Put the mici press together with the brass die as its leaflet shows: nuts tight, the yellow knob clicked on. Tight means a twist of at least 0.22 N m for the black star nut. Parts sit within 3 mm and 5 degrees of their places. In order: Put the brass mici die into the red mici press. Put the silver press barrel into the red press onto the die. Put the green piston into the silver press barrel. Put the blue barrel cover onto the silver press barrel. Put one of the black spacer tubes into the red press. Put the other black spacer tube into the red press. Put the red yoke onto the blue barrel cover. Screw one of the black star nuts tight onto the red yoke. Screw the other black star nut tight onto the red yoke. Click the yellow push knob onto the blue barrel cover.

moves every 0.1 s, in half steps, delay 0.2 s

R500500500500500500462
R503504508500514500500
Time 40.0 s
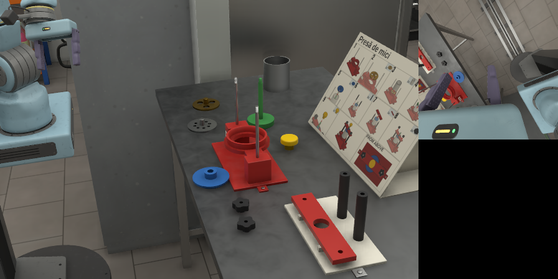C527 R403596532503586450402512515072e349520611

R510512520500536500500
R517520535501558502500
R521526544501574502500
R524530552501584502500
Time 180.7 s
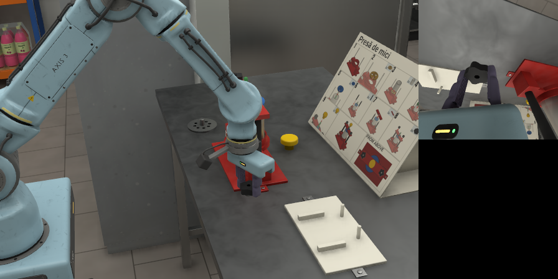C527 R509657503500600500426500567036e452546494

R506436538500422500500
R506438538500422500500
R506436538500420500500
R507438540500422500500
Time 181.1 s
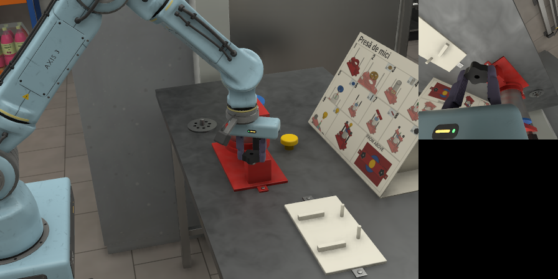C527 R511643511500600500401500515036e448542492

R507444540500424500500
R507448542500422500500
R507456545500422500500
R507466550502422499500
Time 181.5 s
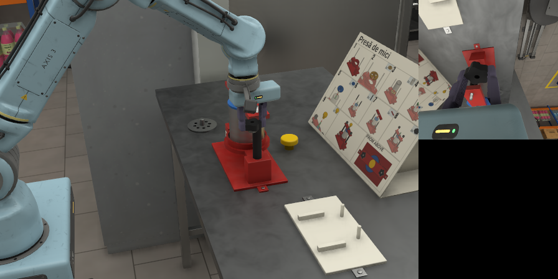C527 R512630520500600499410500457036e447540490

R508478554500422500500
R508490554500428500500
R507500542500448500500
R505502526500466500500
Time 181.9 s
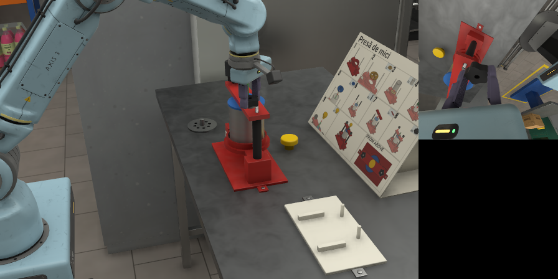C527 R514623531500600499449500414036e450543492

R502502516500478500500
R501502512501488502500
R502502506501494502500
R501502502
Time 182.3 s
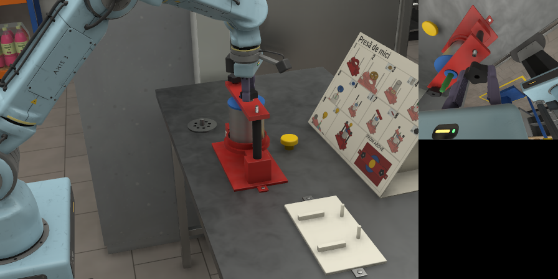C527 R515624536500600499471500404036e452545493

hold
hold
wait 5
R515502494499500498500
R530504490
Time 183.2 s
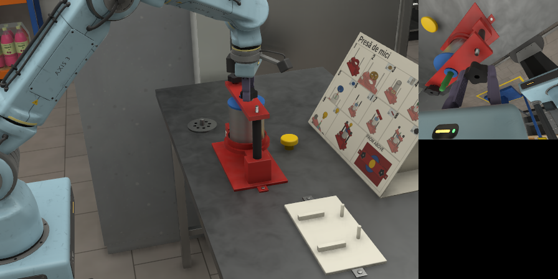C527 R515624537499600500473500404036e452545493

R526510491
R512514496
R503518500
R501518502
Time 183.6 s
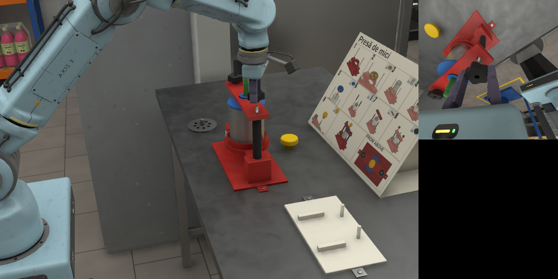C527 R519626535500600499473499404036e455548493

R500518500
R500516500
R500510500
hold
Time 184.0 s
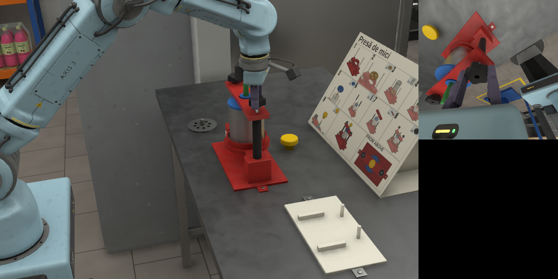C527 R520629535500600499473499404036e456549493

hold
R498500501500526500500
R492500503500556500500
R489500506499580498500
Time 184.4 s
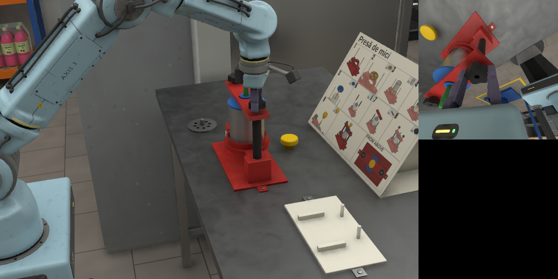C527 R519630535500600499471499404036e456549494

R489500508500594500500
R490500513500604500500e479494536
R491502514499610498500
R495502516499608498500
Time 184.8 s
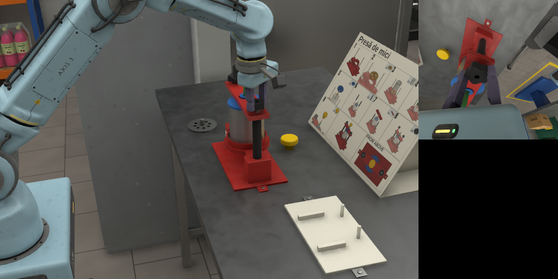C527 R517630537500600499420499440036e452547499

R498502517500608500500
R500502517500608500500
R505502516500610500500
R506502515500610500500
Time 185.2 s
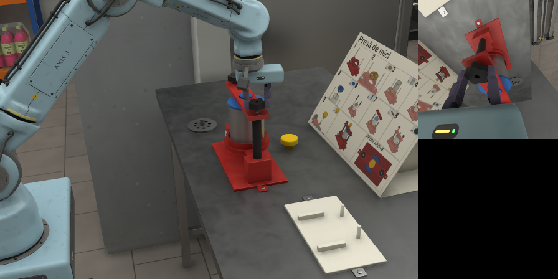C527 R516630540500600499402500518036e449548507

R510502513500612500500
R513502510500616500500
R513502508500614500500
R516502505500614500500e496522541
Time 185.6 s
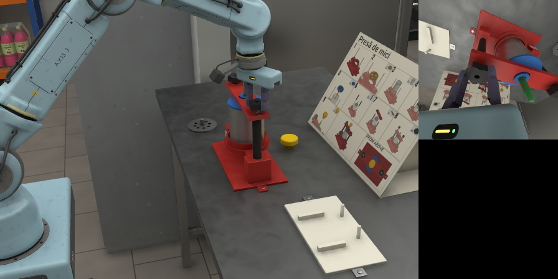C527 R519630543500600499448501585036e448551515

R516502501500614500500
R516504498500614500500
R515504494500614500500
R513504490500614500500
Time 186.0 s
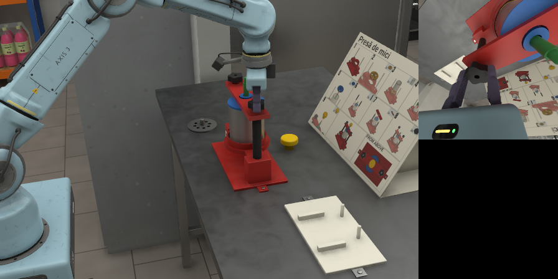C527 R522630544500600499531501595036e448556522

R512504489500614500500
R508504487500616500500
R504504485500616500500
R501504484500616500500
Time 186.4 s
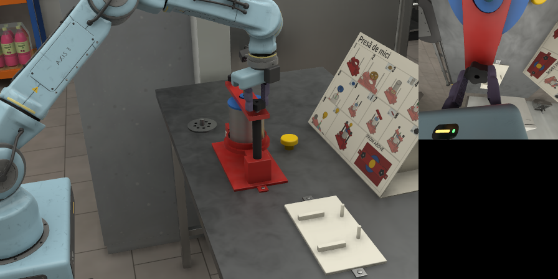C527 R525630541500600499592500538036e447560528

R498504484500614500500e489524536
R495504486500604500500
R496504491500582500500
R496504495500556500500
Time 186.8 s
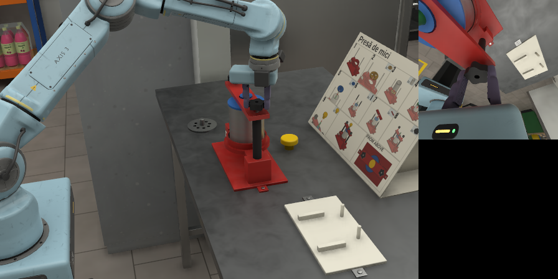C527 R525630537500600499590500456036e444564534

hold
R501504502500504500500
hold
hold
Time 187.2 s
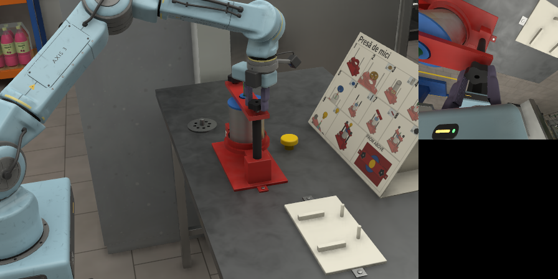C527 R524630536500600499570499429036e443565536

R501504502500500500514
hold
hold
R501502502
R503502500500496500500
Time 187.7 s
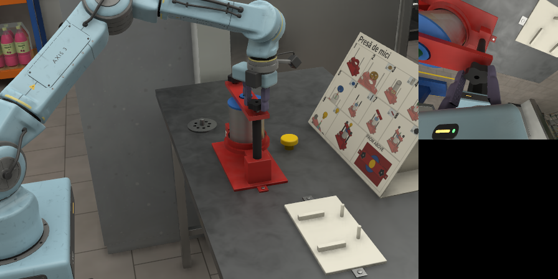C527 R524630536500600499570499429050e444565536

R506502498500486500500
R509500498500470500500
R508498504500452500500
R508500511500428500500
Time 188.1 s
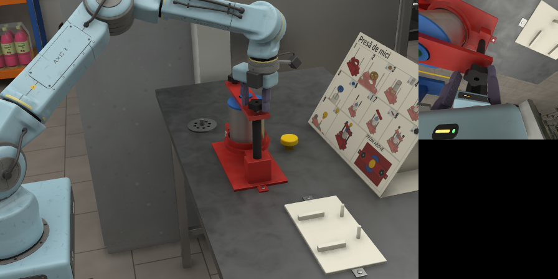C527 R525631536500600499575499434051e445565535

R506500518500406500500
R503500520500390500500
R500498523500386500500
R494498522500384500500
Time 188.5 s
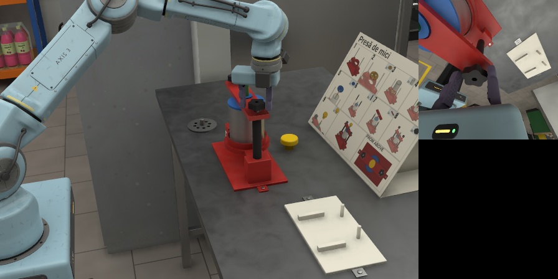C527 R526631539500600499599500488051e447562530

R488500521500386500500
R483500518500384500500
R482500513500384500500
R479498508500386500500
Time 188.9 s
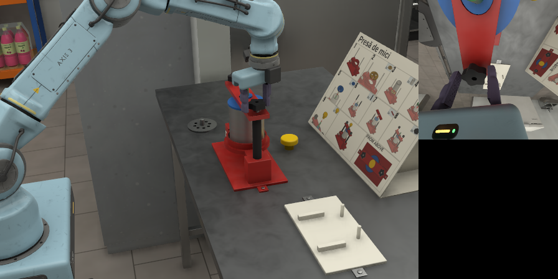C527 R525631544500600499572500569051e448558524

R476498505500386500500e496478478
R477500500498384501500
R478502494498382501500
R480500490500386500500
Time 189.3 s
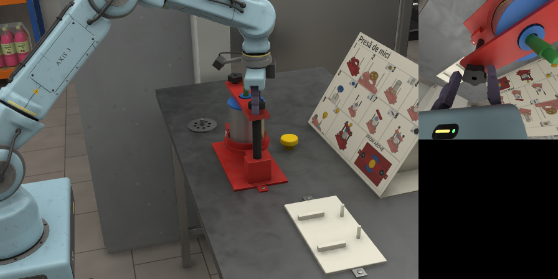C527 R520630545500600499493501600051e448553518

R482498486500384500500
R485498484500386500500
R490500480500390500500
R494498479500392500500
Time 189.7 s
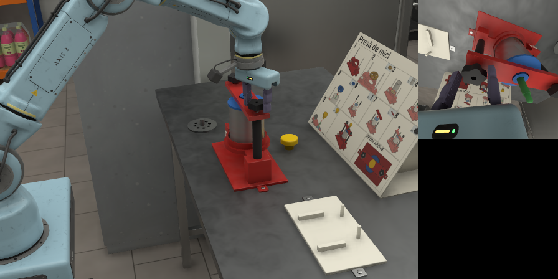C527 R516631543500600499419501558051e448548510

R499500478500392500500
R503500478500394500500
R507498480500396500500
R511498482500400500500
